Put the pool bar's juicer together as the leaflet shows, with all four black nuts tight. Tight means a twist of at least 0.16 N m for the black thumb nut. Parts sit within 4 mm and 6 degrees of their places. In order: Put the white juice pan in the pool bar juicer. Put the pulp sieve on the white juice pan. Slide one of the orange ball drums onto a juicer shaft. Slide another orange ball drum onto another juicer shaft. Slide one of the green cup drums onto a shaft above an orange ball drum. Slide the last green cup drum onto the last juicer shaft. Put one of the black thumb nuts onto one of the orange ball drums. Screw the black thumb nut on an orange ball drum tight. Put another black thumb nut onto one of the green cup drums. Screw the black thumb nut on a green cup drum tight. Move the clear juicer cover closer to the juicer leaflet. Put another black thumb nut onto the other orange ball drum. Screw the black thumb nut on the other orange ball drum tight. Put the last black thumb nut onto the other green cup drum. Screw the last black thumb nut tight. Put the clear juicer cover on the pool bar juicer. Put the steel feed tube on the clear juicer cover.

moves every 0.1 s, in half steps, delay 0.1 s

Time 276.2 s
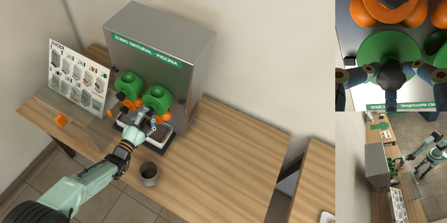C557 R484695375546497589422450539033t500476646i521511646m477512645e432634263

Rt500507498i491496497m509494497
Rt500499500i501500500m499500500
Rt500497500i503501500m498502500
Rt500496500i504503500m497503500
Rt500493500i507505500m494505500
Rt500492500m494504501
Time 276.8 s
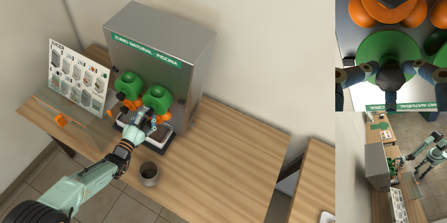C557 R484695376546497589422450539039t500472646i524512646m475514646e432634264

Rt500495500i504503501m497502501
Rt500499500
hold
hold
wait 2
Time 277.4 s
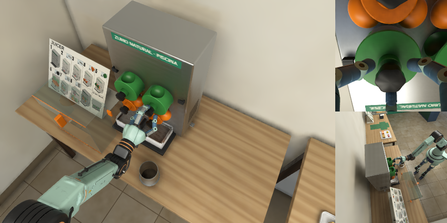C557 R484695376546497589422450539052t500466646i530517647m470517647e432634264

R497498497498506501500
R493496495497512503500
R493496495496510501500
hold
